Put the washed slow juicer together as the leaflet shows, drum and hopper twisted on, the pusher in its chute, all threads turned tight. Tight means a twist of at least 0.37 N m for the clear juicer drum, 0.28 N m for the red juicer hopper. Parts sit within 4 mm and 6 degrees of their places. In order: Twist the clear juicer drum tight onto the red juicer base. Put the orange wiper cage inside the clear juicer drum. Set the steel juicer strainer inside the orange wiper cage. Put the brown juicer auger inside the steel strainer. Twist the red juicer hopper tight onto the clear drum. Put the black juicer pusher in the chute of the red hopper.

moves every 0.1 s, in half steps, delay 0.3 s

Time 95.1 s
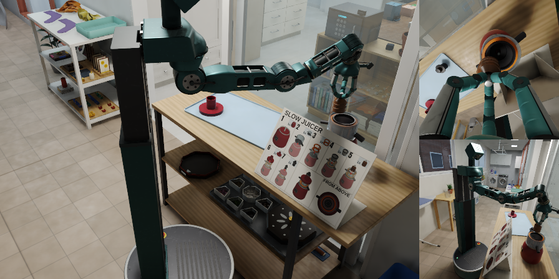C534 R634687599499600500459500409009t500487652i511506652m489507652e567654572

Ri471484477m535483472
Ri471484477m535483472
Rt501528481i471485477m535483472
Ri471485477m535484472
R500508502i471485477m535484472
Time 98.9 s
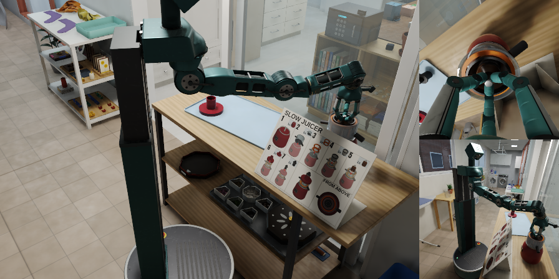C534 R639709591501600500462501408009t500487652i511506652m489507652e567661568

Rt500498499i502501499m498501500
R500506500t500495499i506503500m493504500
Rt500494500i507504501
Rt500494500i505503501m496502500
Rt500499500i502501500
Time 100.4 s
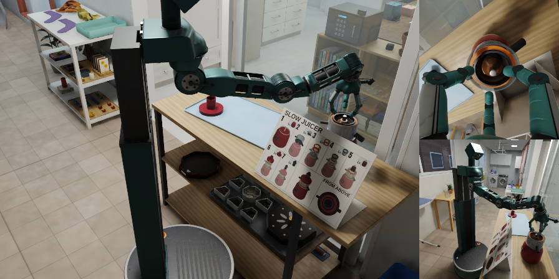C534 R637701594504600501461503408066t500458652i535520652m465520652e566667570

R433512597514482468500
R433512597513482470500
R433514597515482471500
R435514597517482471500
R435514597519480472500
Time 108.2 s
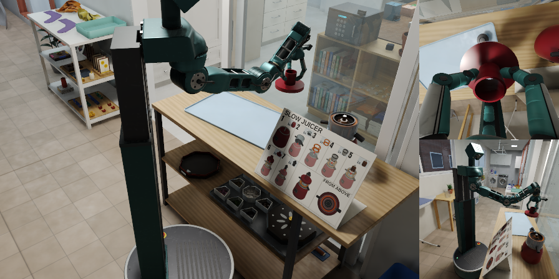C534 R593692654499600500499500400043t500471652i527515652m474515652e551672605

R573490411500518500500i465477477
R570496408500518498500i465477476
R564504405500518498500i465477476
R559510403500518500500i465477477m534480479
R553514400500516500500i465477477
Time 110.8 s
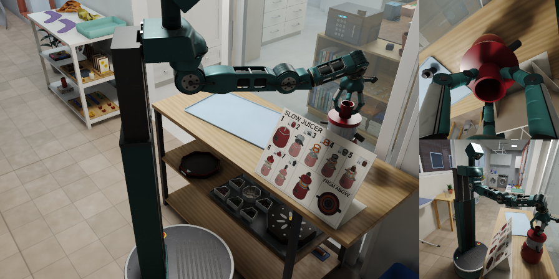C534 R639699592500600500463500407043t500470652i527515652m474515652e568655568

Ri466476477m533479479
Ri466476477m533479479
Ri466476477m533479479
R498508500500508500500i466476477m533479479
R498508500500520502500i466476477m533479479
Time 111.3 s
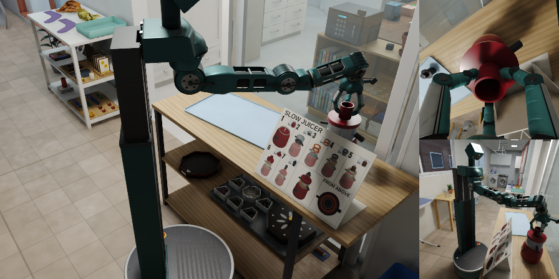C534 R639701592500600501464501407043t500470652i527515652m474515652e568655568

R498508500500534502500i466476477m533479479
R500510500500546502500i466476477m533479479
R498510500500556500500i466476477m533479479
R498510500500558500500i466476476m533479479
R500510500500558502500i466476476m533479479
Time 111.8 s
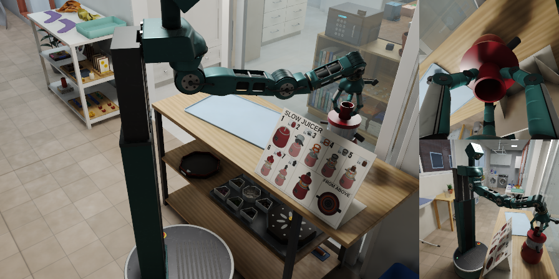C534 R639701592500600501449501414043t500470652i527515652m474515652e567660569

R500510500500558502500i466476476m533479479
R500508500500554502500i466476476m533479479
R500508500500546502500i466476477m533479480
R500508500500530502500i467476477m533479480
R498508500498516500500i466475477m533479480
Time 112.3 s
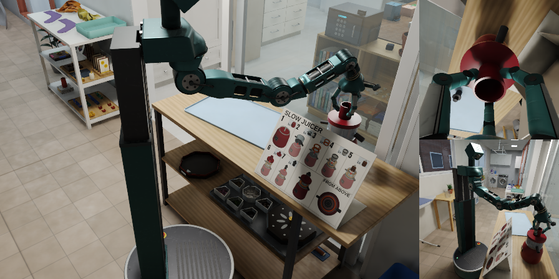C534 R639701592501600501414501449043t500470652i527515652m474515652e564670572

Ri466475476m533479479
Ri467475477m533479480
Ri467475477m533479480
Rt500515495i481486491m518489492
Rt500501500i499500500m501500500
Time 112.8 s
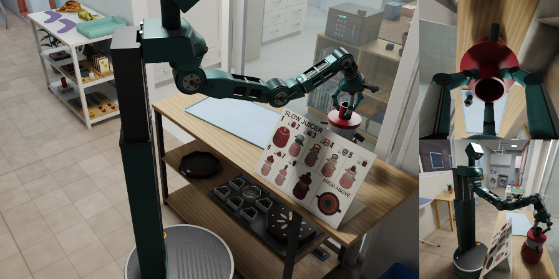C534 R639701592501600500406501465043t500470652i527515652m474515652e563672574

Rt500499500i501500500m499500500
Rt500499500i501500500m499501500
Rt500499500i501500500m499501500
R500508500t500498500i501501500m498501500
Rt500494500i505503500m494503500
Rt500493500
Rt500496500
hold
R500500498500490500500
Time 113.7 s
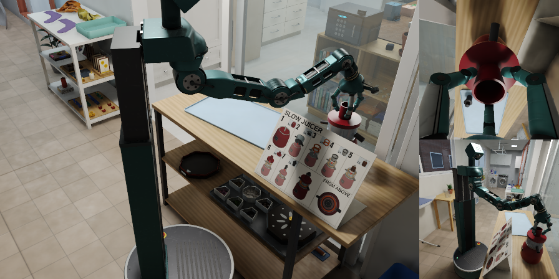C534 R639702592500600500406500465053t500465652i530517652m470517652e563672574

R500498498500474500500
R499498496500454500500
R499500498502438500500
R500500498502428500500
R502500500500426500500
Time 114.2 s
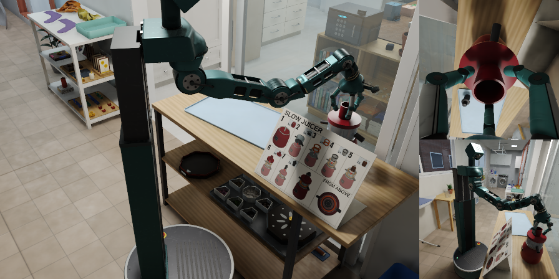C534 R639702592500600500409500458061t500461652i534520652m467519652e564672574

R500500500500432500500
R500502500500444500500
R500502500502462500500
hold
hold
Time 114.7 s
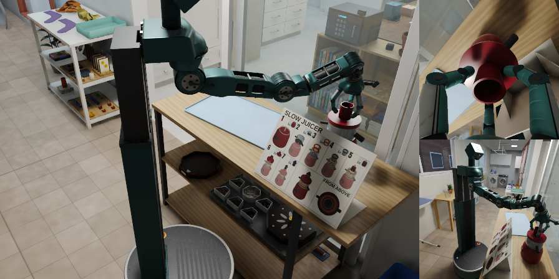C534 R639701591500600500448500414061t500461652i534520652m466519652e567662569

R500502500500500500500
hold
R500500500
Rt500505500i495497500m504497500
Rt500511500i490494500m509495500
Rt500511500i490494500m510494500
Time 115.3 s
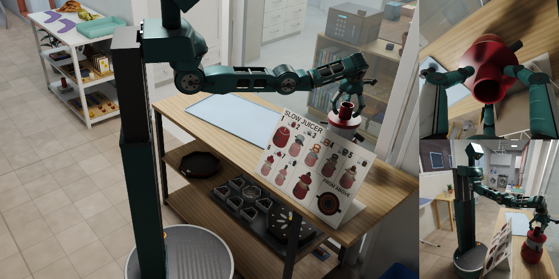C534 R639702591500600500464500407061t500461652i534520652m466519652e568655568

Rt500512500i490494500m510494500
Rt500505498i493496497m505497498
Rt500516493i479488489m520489490
Rt500527487i467481480m531482481
Rt500530486i465480478m533481479
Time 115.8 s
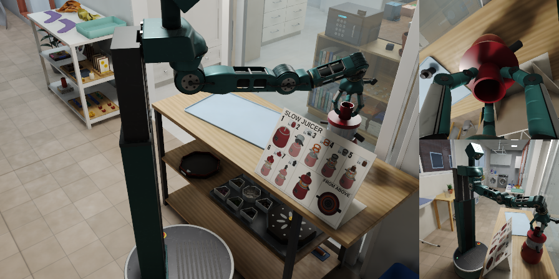C534 R639701591500600501464501407046t500469654i528516654m473515653e568655568

R500502500500506500500t500530485i464479477m534480478
R500506500500518500500
R500506498500530500500
R500506498500540500500
R500506498500548500500
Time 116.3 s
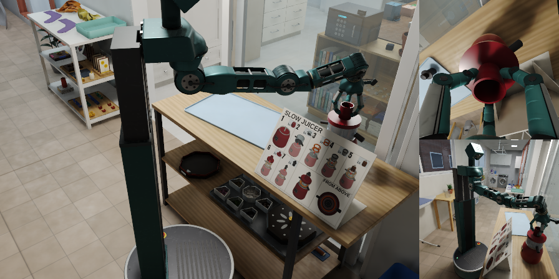C534 R639702591500600501461501408043t500470652i526515652m475515652e568656568

R500506498500550500500
R500506498500550502500
R500506498498550501500
R500506498498548500500
R500506498500540500500
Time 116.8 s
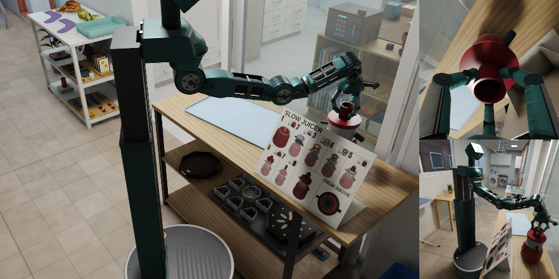C534 R639702591500600501430501429043t500470652i526515652m475515652e565667570

R500506498500530500500
R500506498500522502500
R500506498500516502500
R500506498500512500500
R500506498500508500500
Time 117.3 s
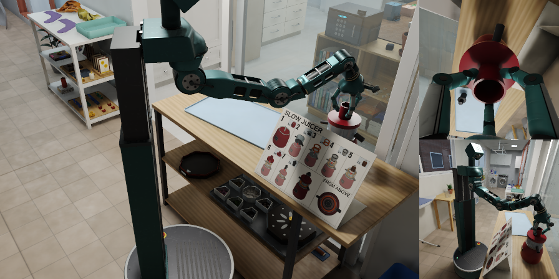C534 R639702592501600500411501455043t500470652i526515652m475515652e564672573

hold
hold
R500506498500502502500t500523490i472483485m526485486
Rt500508498i490494497m510494497
R500504498500502500500t500499500i500500501m500500501
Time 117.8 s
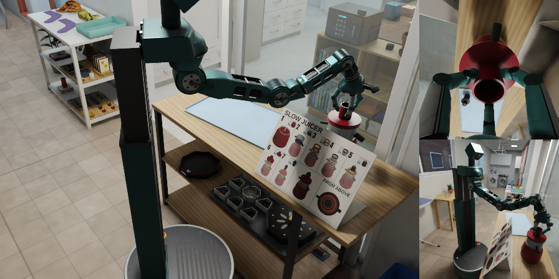C534 R639702592501600501408501460043t500470652i526515652m475515652e563672574

Rt500499500i501501500m499500500
R500506498t500499500i501501500m499501500
Rt500499499i501501499m499501499
Rt500495500i505503500m495503500
Rt500493500m494504500
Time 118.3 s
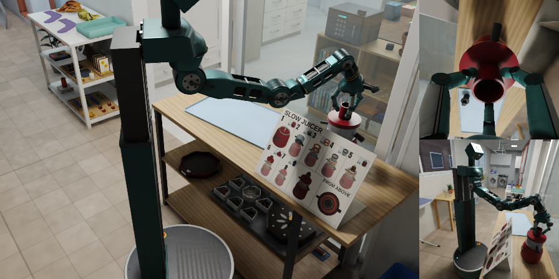C534 R639702591501600500409501460048t500467652i528516653m473516652e563672574

Rt500495500
R500500500t500499500m498501500
R500482500t500498500i504502500m497502500
R500460500
R496430507501498496500
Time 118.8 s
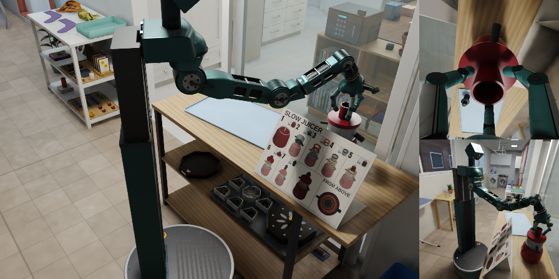C534 R639702591500600500408501460060t500461652i533519653m467519652e563672573

R491412518503494488500
R486428534503488478500t500499500
R481462545505484470500
R478490550506482466500
R479498551506482466500
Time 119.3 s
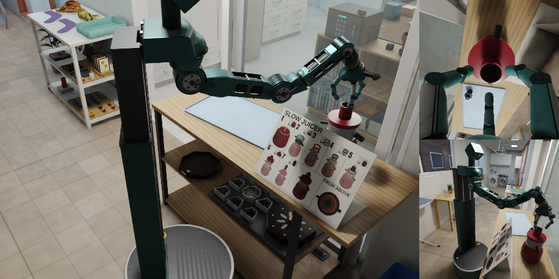C534 R638687594506600502409506458066t500459652i536521653m464521652e565668574

R479500553508480465500
R479500553509480465500
R478502550509482465500
R477502552508482465500
R479502551509482465500
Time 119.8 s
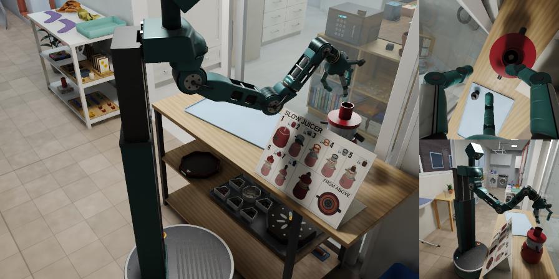C534 R634684607535593511424535446066t500458652i536521653m464521652e558683579

R479502551508482465500
R479502553508484465500
R478504556508482465500
R471522569506482477500
R462544579501482494500
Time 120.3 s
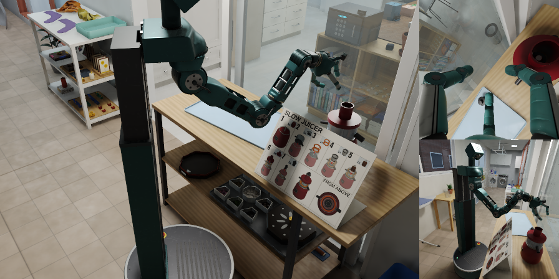C534 R629683620559577525448560439067t500458652i536521653m464521652e547699581

R459560576497486514500
R464566565491490529500
R467568558485494536500
R468566554483496537500
R467568552483496537500
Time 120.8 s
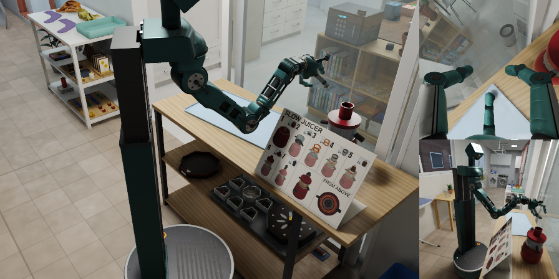C534 R620692638560572534461564434067t500458652i536521653m464521652e537708585

R467566552483496537500
R469566552481496537500
R469566552477498534500
R468568554477498534500
R466570554478498532500
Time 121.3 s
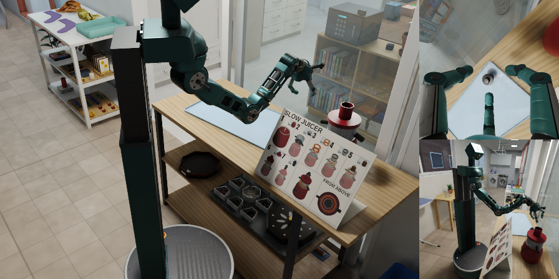C534 R612708650535590525448541425067t500458652i536521653m464521652e538702594

R472574549479498528500
R476582539480498522500
R484576525488498516500
R493558511
R500534502
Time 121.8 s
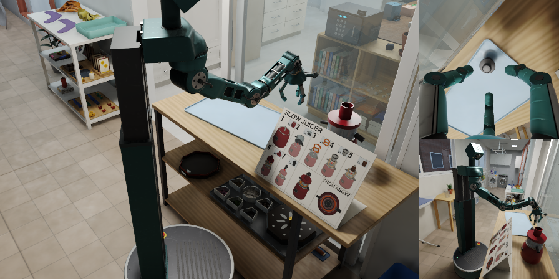C534 R602727664505600504442506418067t500458652i536521653m464521652e540691606

hold
hold
R500500500500500500500
hold
hold
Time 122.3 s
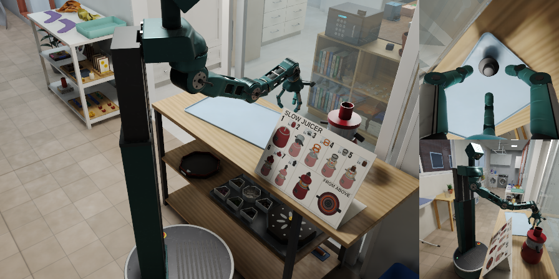C534 R601737666500600501443500418067t500458652i536521653m464521652e541686609

R500514500t500501500i498499500m501499500
R500528498t500504500i495497500m504498500
R499542498
R500544500t500505500i495497500m504498500
R500540500t500504500i495497500m504498500
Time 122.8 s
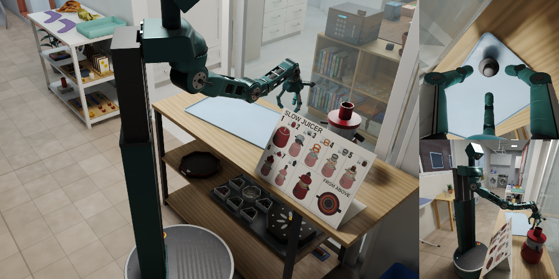C534 R601738666500600500443500418066t500458652i536521653m464521652e541686609

R500528500t500504500i495497500m504498500
R500516500t500504500i495497500m504498500
Rt500504500i495497500m504498500
Rt500504500i495497500m504498500
Rt500504500i495497500m504498500
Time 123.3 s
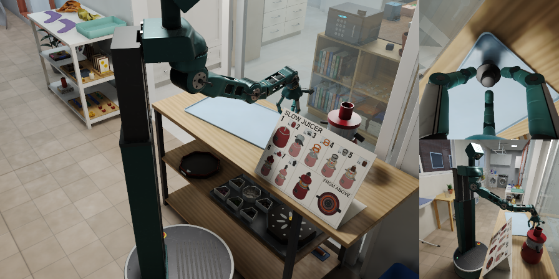C534 R601748666500600500443500418050t500466652i528516653m471517652e540687608

Rt500504500i495497500m504498500
Rt500504500i495497500m504498500
Rt500504500i495497500m504498500
Rt500504500i495497500m504498500
Rt500504500i495497499m504498500
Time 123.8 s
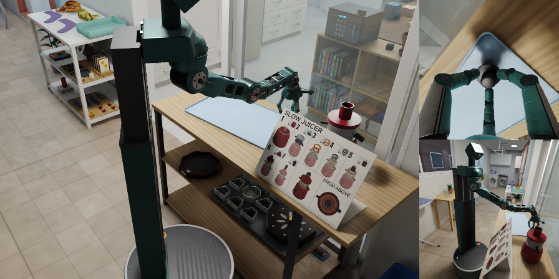C534 R601748666500600500443500418036t500472652i521512653m476514652e540687608

Rt500504500i495497499m504498500
Rt500499500i499500500m504498500
Rt500502499i497498499m502499499
Rt500506498i492495496m507496497
Rt500509496i489494494m509495495
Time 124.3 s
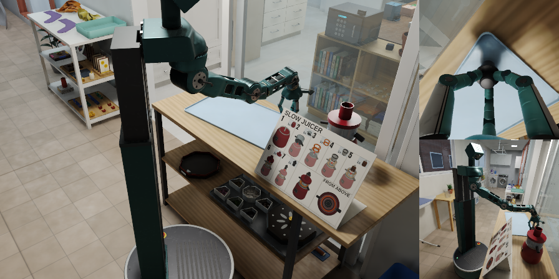C534 R601748666500600500443500418025t500477653i515509653m481511653e540687608

Rt500508497
hold
hold
R500488500
R500470500
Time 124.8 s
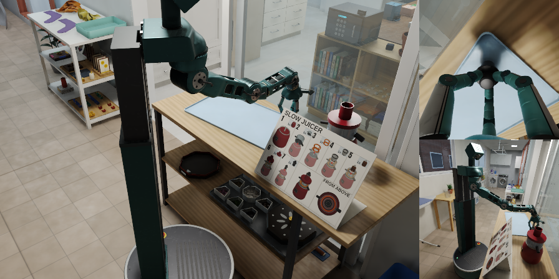C534 R601748666500600500443500418023t500478652i514508652m482510652e540687608

R503448497
R504428493500502500500
R513410481500504500500
R522400468500506500500
R529394458500506502500t500509496i489493494m510494495
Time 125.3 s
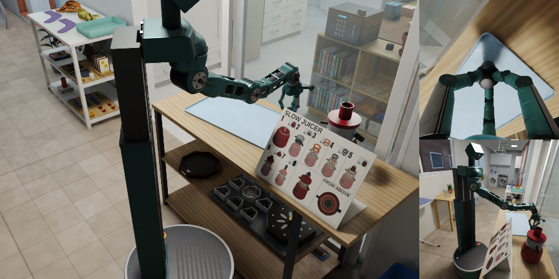C534 R601743666500600500443500418023t500478652i514508652m482510652e540687608

R530396454500506502500t500510496i488492493m511493494
R530398452498508500500i487492493m512493494
R532398452498508500500
R532396454500508500500i488492493
R532396452500508502500t500507498i492494496m508495497
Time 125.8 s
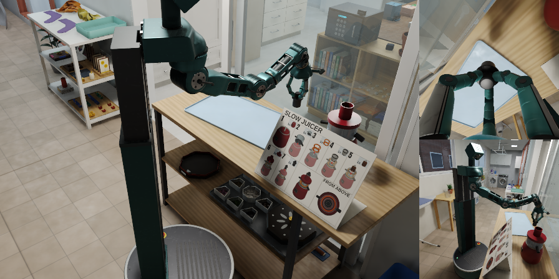C534 R607715657500600501439501421023t500478652i514508652m482510652e546682606

R532398452500508502500i492494496
R533398450500508500500i492494496
R535406443500510500500t500507497i492494495
R537414433498510500500
R540426419498512500500
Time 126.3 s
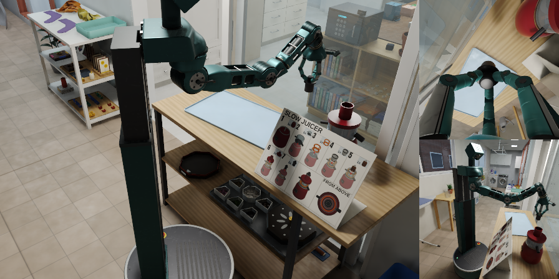C534 R615688645500600501433500426023t500478652i514508652m482510652e554667603

R542442411500514500500
R543462399500516500500
R544480395500516500500
R543502391500516500500
R540518394500516500500
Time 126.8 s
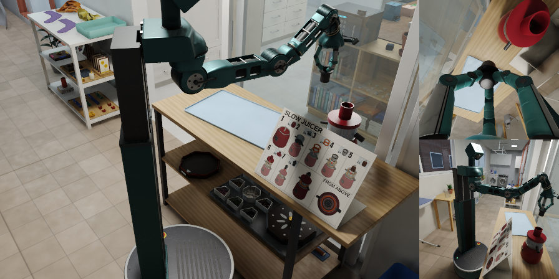C534 R625669625500600500425500433023t500478652i514508652m482510652e561650594

R535532397500514500500
R530538409500512500500i492494496m508494496
R524532428498510500500
R516522452498508500500
R508512477t500508497i491494496m509494496
